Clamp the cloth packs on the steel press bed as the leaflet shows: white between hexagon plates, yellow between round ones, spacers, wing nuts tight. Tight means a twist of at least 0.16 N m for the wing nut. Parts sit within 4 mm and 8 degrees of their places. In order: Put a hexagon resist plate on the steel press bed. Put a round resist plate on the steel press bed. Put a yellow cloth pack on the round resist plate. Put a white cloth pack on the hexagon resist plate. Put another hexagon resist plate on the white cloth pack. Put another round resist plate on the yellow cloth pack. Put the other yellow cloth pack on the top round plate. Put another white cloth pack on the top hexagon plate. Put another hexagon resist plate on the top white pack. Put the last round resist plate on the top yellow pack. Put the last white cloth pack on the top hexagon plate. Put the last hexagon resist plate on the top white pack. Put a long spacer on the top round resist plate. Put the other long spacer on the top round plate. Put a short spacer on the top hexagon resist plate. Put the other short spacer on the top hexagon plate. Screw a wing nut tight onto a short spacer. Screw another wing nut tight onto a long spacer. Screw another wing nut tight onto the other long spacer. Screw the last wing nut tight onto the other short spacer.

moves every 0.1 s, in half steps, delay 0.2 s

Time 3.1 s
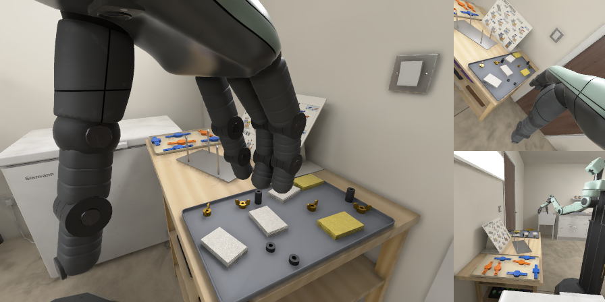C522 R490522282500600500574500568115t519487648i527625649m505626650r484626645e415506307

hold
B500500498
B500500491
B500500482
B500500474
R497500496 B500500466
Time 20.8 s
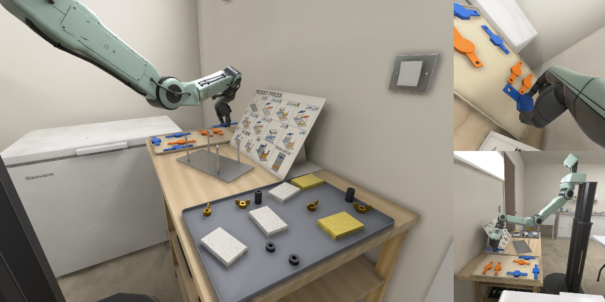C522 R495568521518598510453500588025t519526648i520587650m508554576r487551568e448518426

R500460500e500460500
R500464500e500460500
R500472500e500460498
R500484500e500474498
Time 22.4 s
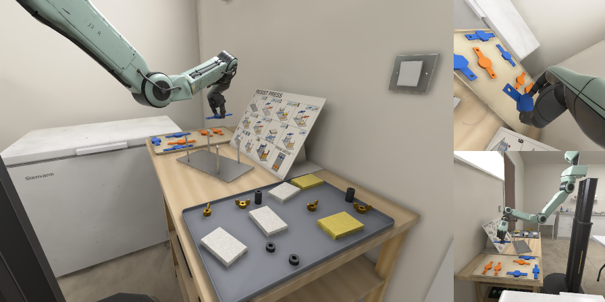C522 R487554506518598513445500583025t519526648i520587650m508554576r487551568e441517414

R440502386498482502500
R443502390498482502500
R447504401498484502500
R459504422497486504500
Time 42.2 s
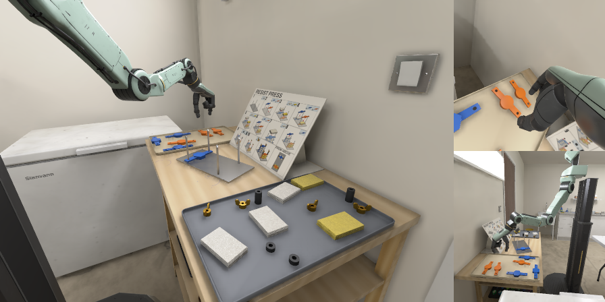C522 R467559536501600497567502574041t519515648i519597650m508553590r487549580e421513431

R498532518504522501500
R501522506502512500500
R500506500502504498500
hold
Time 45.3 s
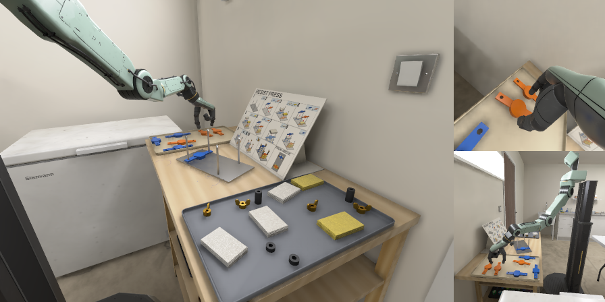C522 R466578544500600500582500557041t519515648i519597650m508553590r487549580e420513441

R496522501
R498520500
R500518500
R502514500
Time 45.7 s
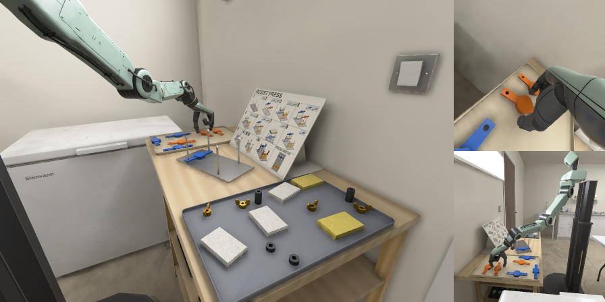C522 R465584544500600500582500557041t519515648i519597650m508553590r487549580e419513442

R502506500
R500502498
hold
hold
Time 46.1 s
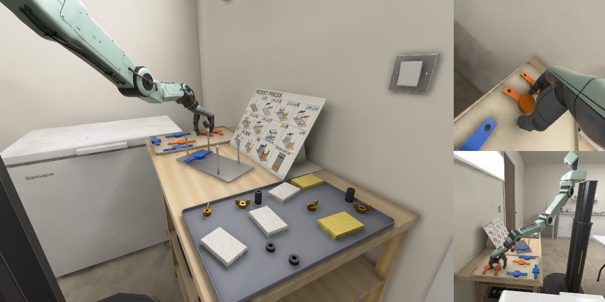C522 R465587545500600500582500557041t519515648i519597650m508553590r487549580e419511443

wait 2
Rt500504500i500496500
Rt500507500i500493500
Rt500510500i500490500
Rt500506500i500493500
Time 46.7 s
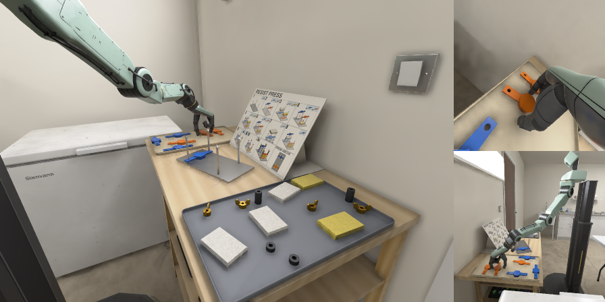C522 R465587544500600500582500557039t519516649i519596650m508553590r487549580e419512442

Rt501509499i502490499m500500498r500500498
Rt502518496i503481496m500499496r500500496
Rt502526494i504473493
Rm500500496r500500496
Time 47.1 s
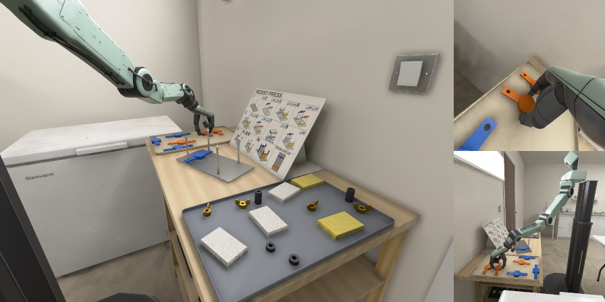C522 R465587544500600500582500557027t519524648i520589650m508553589r487549579e419512442

Rt502525494i504473493m500500496r500500497
Rm500500496r500500497
Rm500500496r500501497
Rm500500496r500501497
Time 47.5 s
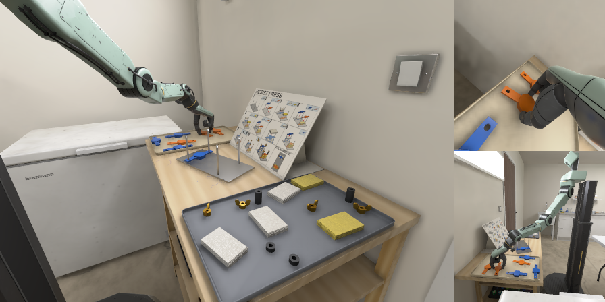C522 R465587544500600500582500557025t519525648i520588650m508552584r487549574e419512442

hold
R500496500m500500497r500501497
R500484500e501480504
R500466500m500501498r500501498e501460504
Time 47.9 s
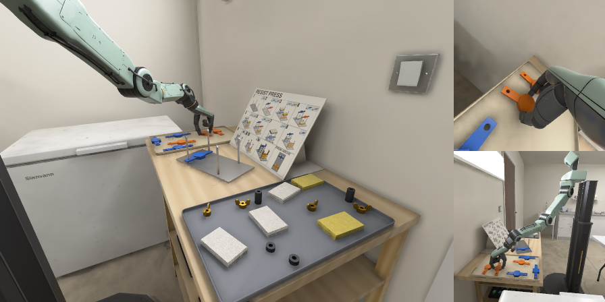C522 R465587544500600500582500557025t519525648i520588650m508552579r487550571e419512442

R500452500500500500500r500501498e501450504
R500448498e500456500
R500446500m500501499e500460498
R500450500e500460500
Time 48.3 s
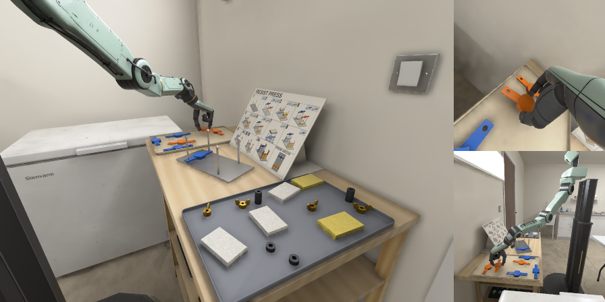C522 R465581544500600500582500557026t519525648i520588650m508553577r487551568e419505443

R500456500e500458500
R500466500e501454504
R500480500e501462504
hold
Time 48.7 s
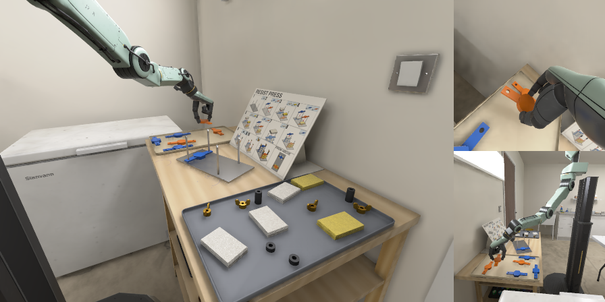C522 R465570544500600500582500557026t519525648i520588650m508554576r487551567e419496442

hold
hold
hold
R501498494500502500500
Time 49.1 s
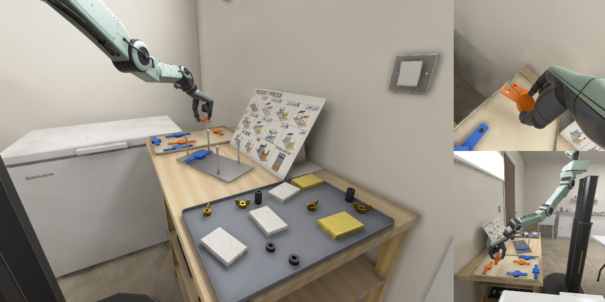C522 R465567544500600500582500557026t519525648i520588650m508554576r487551567e419491443

R507492475500508500500
R513486454500516500500
R517482436500522500500
R522478423500526500500
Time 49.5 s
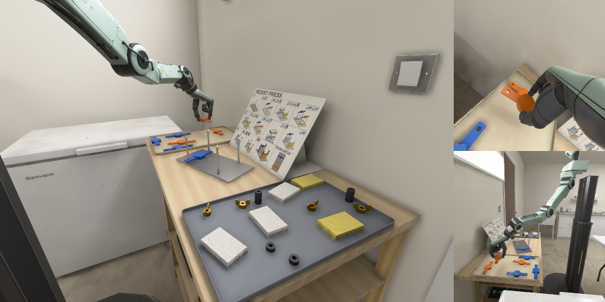C522 R466566541500600500585500553026t519525648i520588650m508554576r487551567e419494441

R524476413500530500500
R528472402498534502500
R533470390498538502500
R534470384498540500500
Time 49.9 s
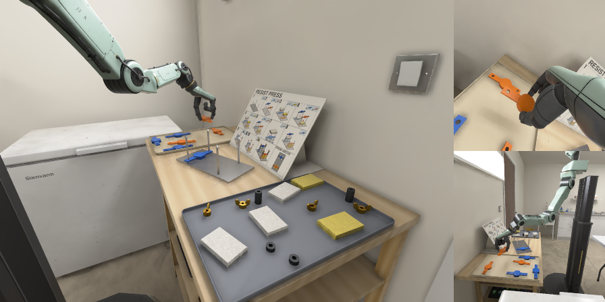C522 R471561523500600501594500534026t519525648i520588650m508554576r487551567e417507428

R534474382496540499500
R535480380496540501500
R535490380498540502500
R535496380498542500500t504525494i503474494
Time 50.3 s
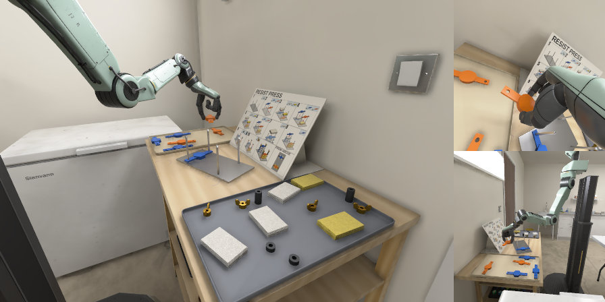C522 R478555498500600501600500505026t519525648i520588650m508554576r487551567e417516415

R535500379496542499500
R535502379496540501500
R535502379498540502500
R535500379498542500500
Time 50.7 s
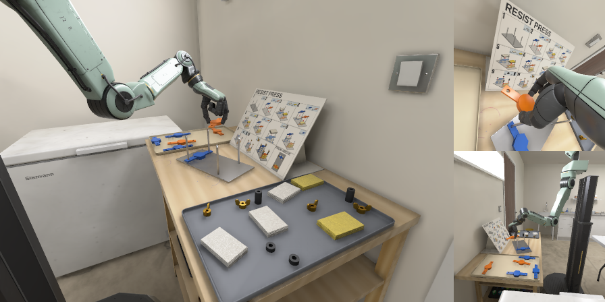C522 R485554475500600501598500478026t521525648i520588650m508554576r487551567e417521403

R535500380496540499500
R533502390496536499500t501525494i504475494
R528502402498534500500
R521500425498526500500
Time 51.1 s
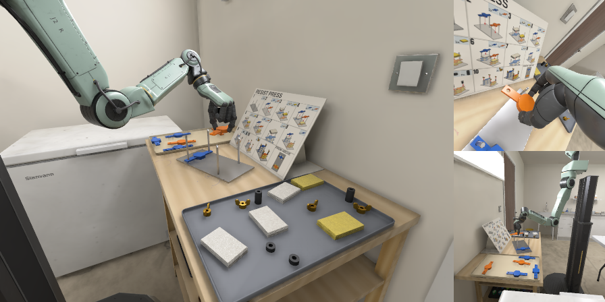C522 R494555446500600501585501447026t521525648i519587650m508554576r487551567e417525393

R514500450498518500500
R510500473498510500500
R504500491
hold
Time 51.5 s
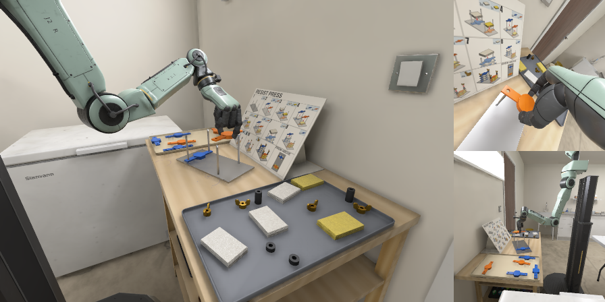C522 R498555431500600501574501433026t521525648i520588650m508554576r487551567e418526388

R500500500498500500500
hold
hold
hold
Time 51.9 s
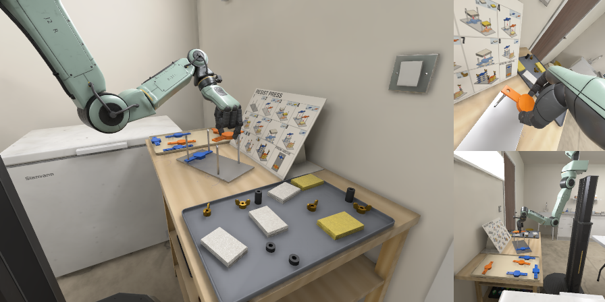C522 R498555431500600500574500433026t521525648i520588650m508554576r487551567e418526388

hold
Rt500525494
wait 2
R500508498500498500500
R500518498500494500500
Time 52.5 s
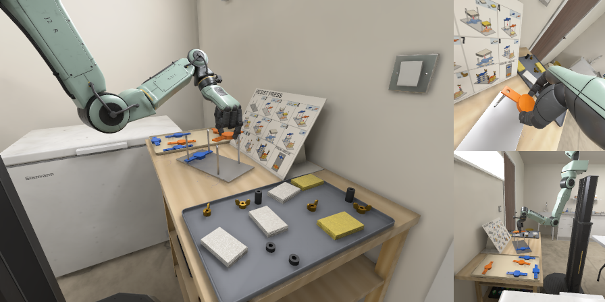C522 R498555431500600500574500433026t519525648i520588650m508554576r487551567e418526388

R500518498
R500512500
R500510500
R500508500
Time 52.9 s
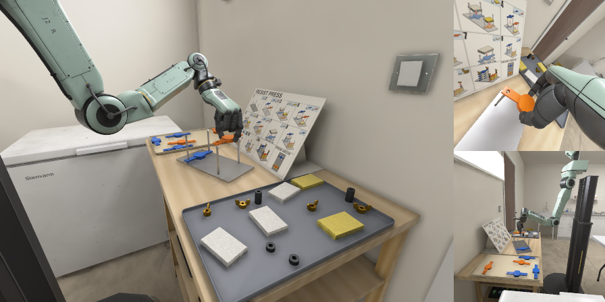C522 R498558430500600500576500435026t519525648i520588650m508554576r487551567e417527387

R500508500
R498508500
hold
hold
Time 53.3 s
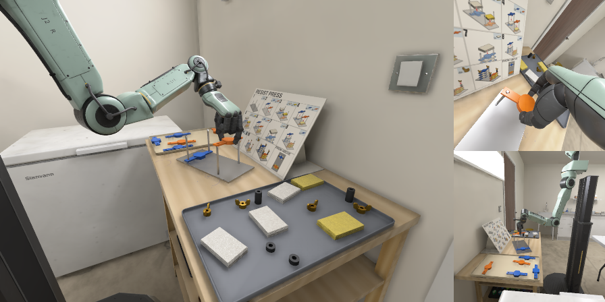C522 R498560430500600500576500435026t519525648i520588650m508554576r487551567e417527386

R500532500
R500562500
R498582498
R495594495
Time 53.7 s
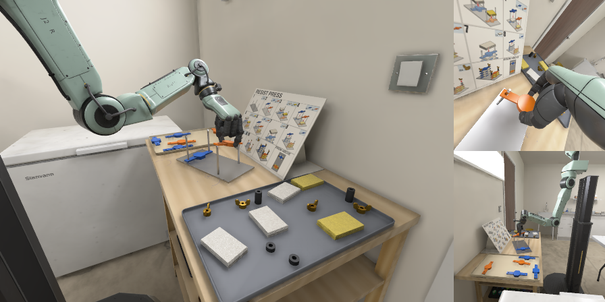C522 R499564431500600500576500435026t521525648i520587650m508554576r487551567e416527386

R499594496t503525494i504475493
R497594504t503515497i502489497
R509506508500500502500t502513498i501493498r500500502
Ri501494499
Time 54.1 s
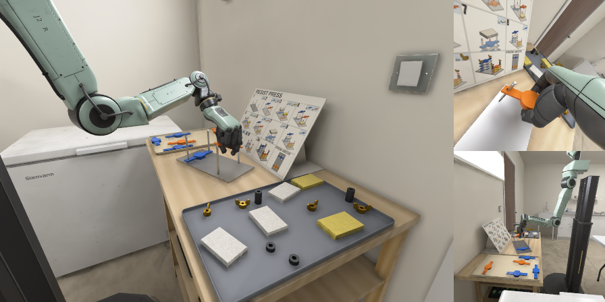C522 R499572430501600498576498435012t519533646i522573647m508555573r487552565e416527385

R511508508
Rt506516497
hold
Rt504512498i501492498
